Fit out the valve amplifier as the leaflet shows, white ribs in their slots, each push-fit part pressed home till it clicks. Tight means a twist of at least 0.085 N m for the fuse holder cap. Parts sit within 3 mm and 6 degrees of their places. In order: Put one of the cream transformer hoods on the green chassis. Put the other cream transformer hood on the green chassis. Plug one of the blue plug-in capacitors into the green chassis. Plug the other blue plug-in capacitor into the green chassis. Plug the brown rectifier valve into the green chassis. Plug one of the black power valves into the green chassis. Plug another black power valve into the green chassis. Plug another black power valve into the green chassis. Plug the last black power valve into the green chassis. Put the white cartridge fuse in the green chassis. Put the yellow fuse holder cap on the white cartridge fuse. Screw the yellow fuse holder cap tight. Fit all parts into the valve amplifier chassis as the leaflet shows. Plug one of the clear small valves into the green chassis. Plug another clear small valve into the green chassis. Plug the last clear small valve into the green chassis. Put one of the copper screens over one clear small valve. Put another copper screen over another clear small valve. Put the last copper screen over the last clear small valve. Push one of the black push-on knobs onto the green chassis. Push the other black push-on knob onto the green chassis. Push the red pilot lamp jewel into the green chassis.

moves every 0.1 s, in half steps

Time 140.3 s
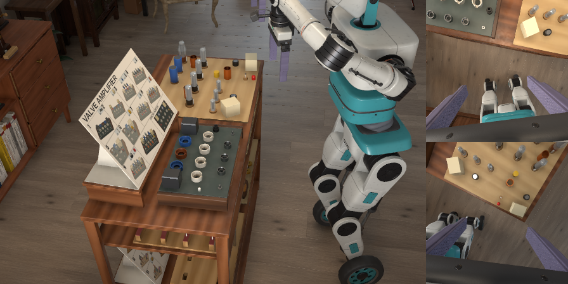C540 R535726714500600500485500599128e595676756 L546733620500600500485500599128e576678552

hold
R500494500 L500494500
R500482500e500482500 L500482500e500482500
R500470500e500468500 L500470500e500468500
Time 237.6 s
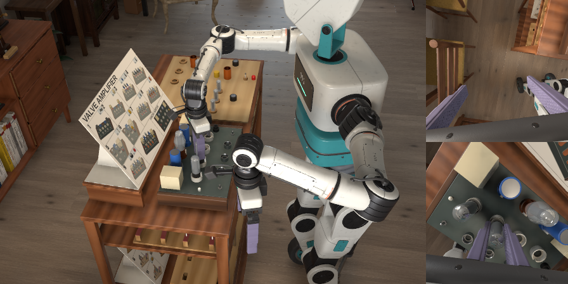C540 R476782567500600500467500594027e499712638 L511748456500600500488500599128e580704441

R500522500
R498528501
R498530501
R498526501
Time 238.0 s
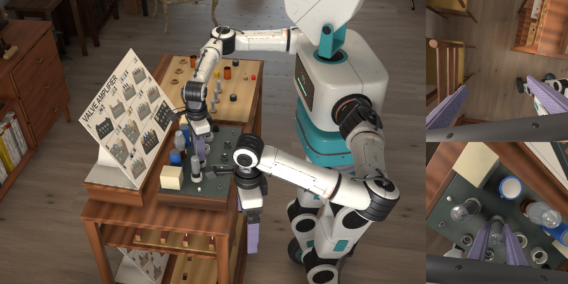C540 R476783567500600500467500594027e499713638 L511748457500600500488500599128e580704441

hold
hold
R498514501
R498506501
R498500501
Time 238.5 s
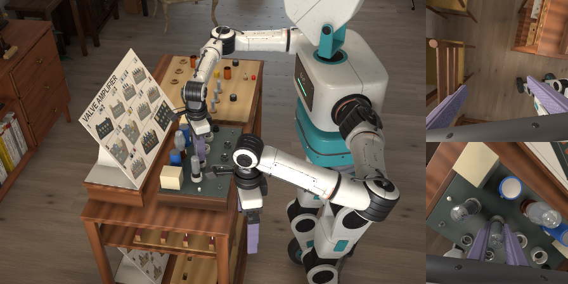C540 R476783567500600500467500594027e499713638 L511748456500600500488500599128e580705441

R498496501
R498494501
hold
hold
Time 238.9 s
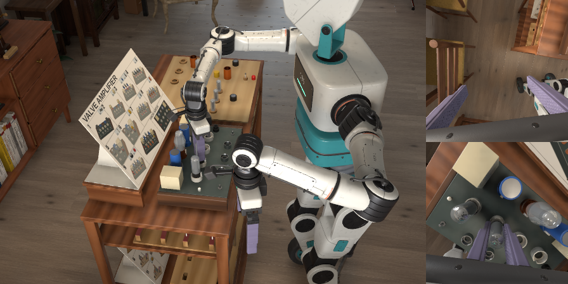C540 R476783567500600500467500594027e499713638 L511748456500600500488500599128e580705441

R500496500500500500511
R500498500
hold
hold
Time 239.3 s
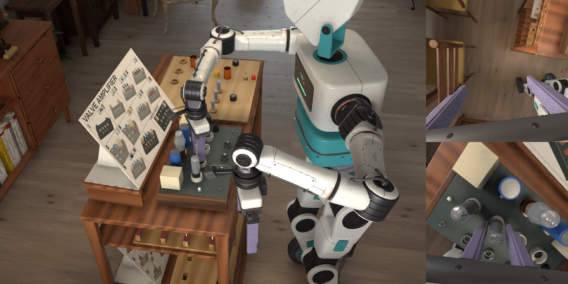C540 R476783567500600500467500594038e499713638 L511748456500600500488500599128e580704441

hold
hold
R500502500
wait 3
R500480500
R500456500
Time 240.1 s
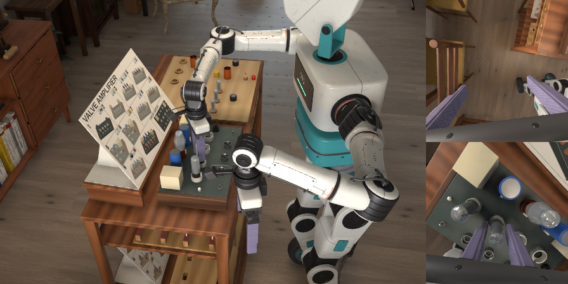C540 R476782567500600500467500594038e499713638 L511748456500600500488500599128e580705441

R500428500e504456502
R501410502
R500398507
R500398514
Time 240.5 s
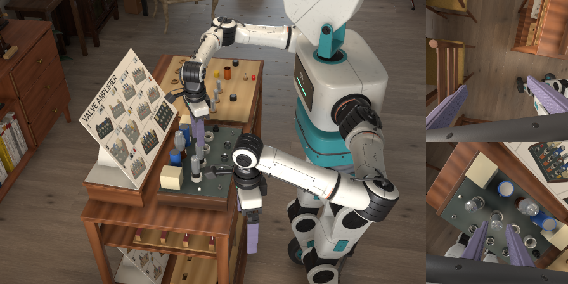C540 R476763567500600500467500594038e500703638 L511748456500600500488500599128e580704441

R498404533500502500500
R498416553500504500500
R498440577500506500500
R496468593502508499500e515484575
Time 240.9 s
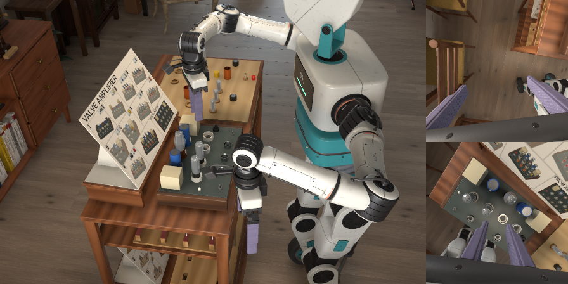C540 R476745578499600499470500595038e502696647 L511748456500600500488500599128e580704441

R496494603502510499500
R497510604500510500500
R497522604500510500500
R496524606502512499503
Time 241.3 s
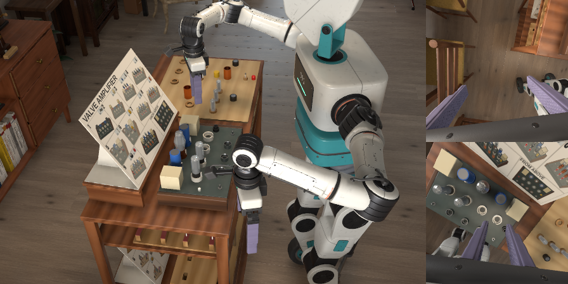C540 R475746598499600499476501597038e507698667 L511748456500600500488500599128e580704441

R496526603502512499500e537516577
R496526603502510499500
R497524604502510499500
R497524604502510499500
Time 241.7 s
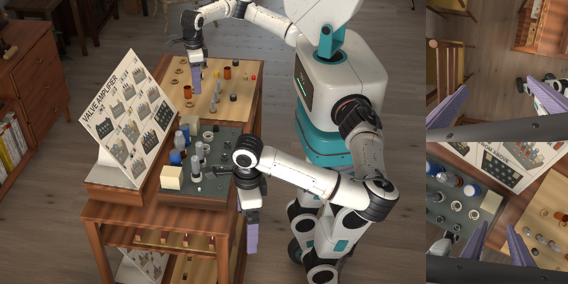C540 R474752624500600500485500599041e516702683 L511748456500600500488500599128e580705441

R496524603500510500500
R496526603500512500500
R496526606502512499500
R497524604502510499500e554512545
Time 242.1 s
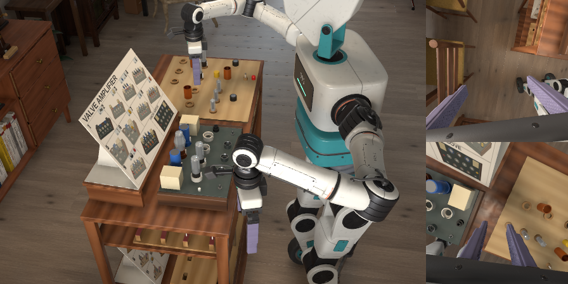C540 R474757646500600499493501600041e527708696 L511748456500600500488500599128e580705441

R497524604503510500500
R496524603501512502500
R497526604500512500500
R496524606500510500500
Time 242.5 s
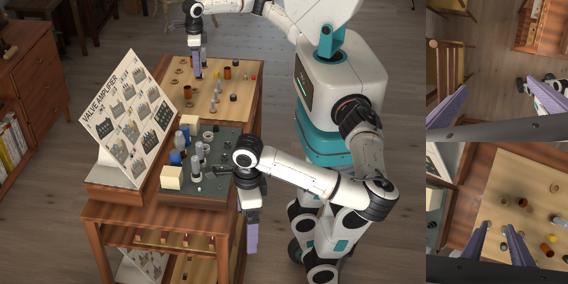C540 R473763669500600499502501600041e538711704 L511748456500600500488500599128e580704441

R494524604503510500500
R496526603503510500500
R496526603502510499500
R497524604500510500500
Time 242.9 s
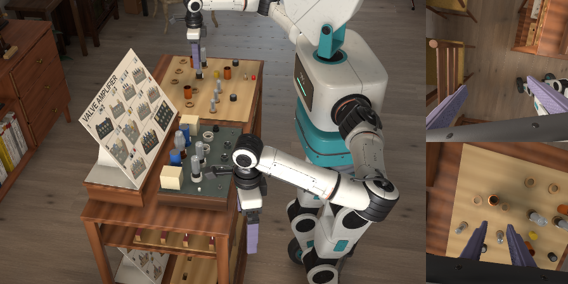C540 R472768692501600499509501600041e544713707 L511748456500600500488500599128e580704441

R496524603501510502500
R497524600501510502500
R497522587503508500500e502498499
R497520573503506500500e496496498
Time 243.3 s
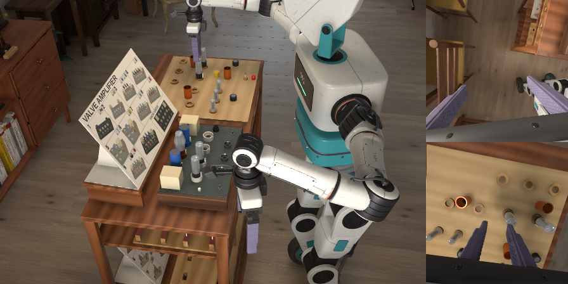C540 R472774713500600499516501599041e546714708 L511748457500600500488500599128e580704441

R497518548
R498518526501502502500
R500512510
R500504503
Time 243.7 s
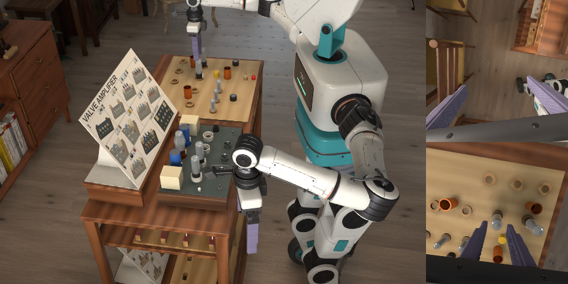C540 R472777720500600500518500598041e546714708 L511748456500600500488500599128e580704441

hold
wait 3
R499500498
hold
hold
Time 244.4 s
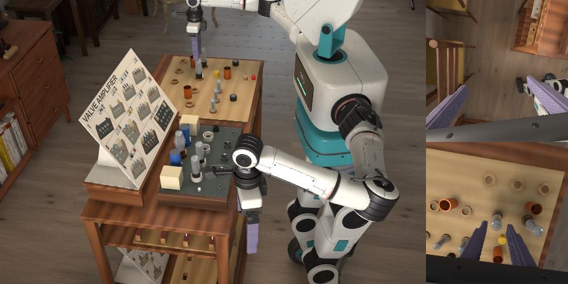C540 R471777720500600500518500598041e545714708 L511748456500600500488500599128e580704441

hold
R500524500
R502550499
R502558499
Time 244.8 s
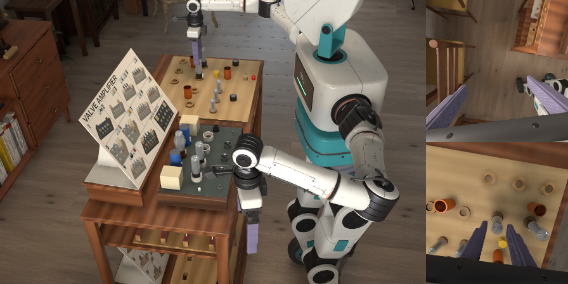C540 R472784720500600500518500598041e546715708 L511748456500600500488500599128e580704441

R500552500
R500544500
R500538500
R500530500
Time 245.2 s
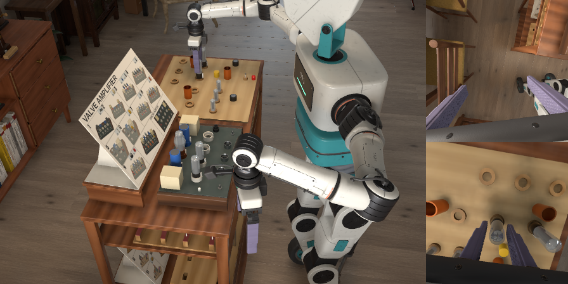C540 R472792720500600500518500598041e545717708 L511748456500600500488500599128e580704441

R500524500
hold
R500504500
hold
R500500500500500500460
hold
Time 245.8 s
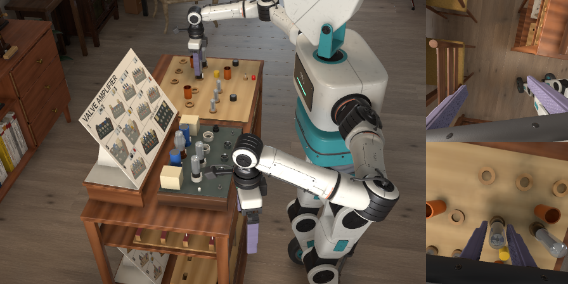C540 R472796720500600500518500598041e545718707 L511748456500600500488500599128e580704441

hold
hold
hold
hold
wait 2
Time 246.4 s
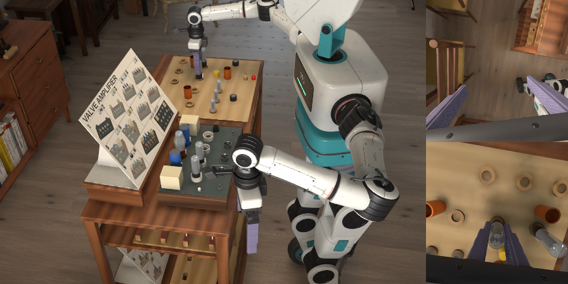C540 R472796720500600500518500598027e545718707 L511748456500600500488500599128e580704441

R500478500
R502456496
R505436482
R508426463
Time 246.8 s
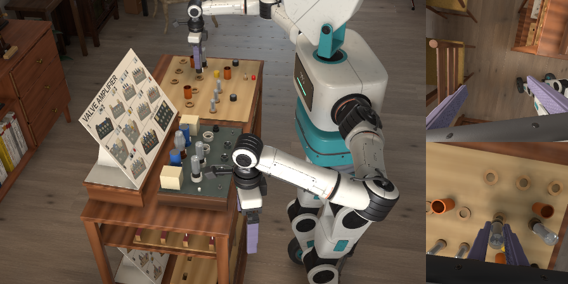C540 R472785717499600500518500598027e547717708 L511748456500600500488500599128e580704441

R515434438
R519448416
R521464405
R524480398
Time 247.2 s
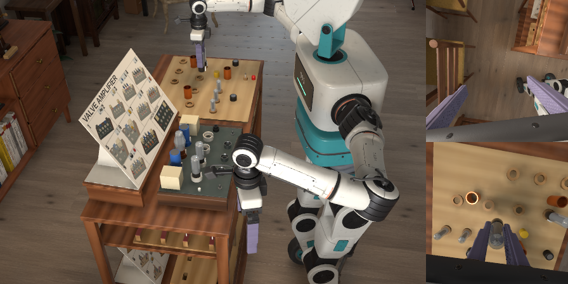C540 R476775699499600501518499598027e550715710 L511748456500600500488500599128e580704441

R524488395e500492500 Le498500501
R524492395
R522492395
R522496395
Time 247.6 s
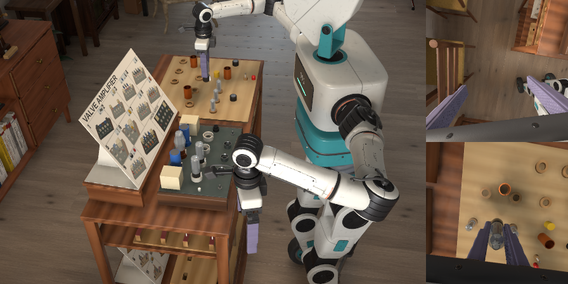C540 R481773676499600501518499598027e549714709 L511748456500600500488500599128e580704441

R519494394
R516494394
R512492394
R509492394e444484468
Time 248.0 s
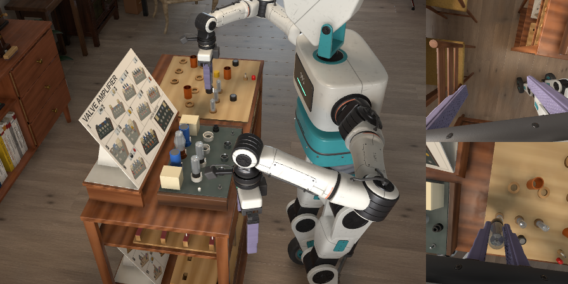C540 R484772653500600501518500598027e540713705 L511748456500600500488500599128e580704441

R506492393
R502492394
R499494393
R496492393
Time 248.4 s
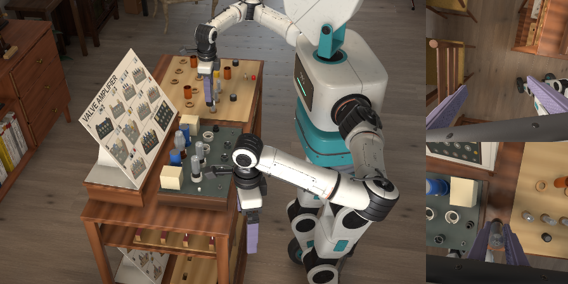C540 R485770630500600501518499598027e526710695 L511748456500600500488500599128e580704441

R492492394
R489492393e437484424
R487492394
R487494394
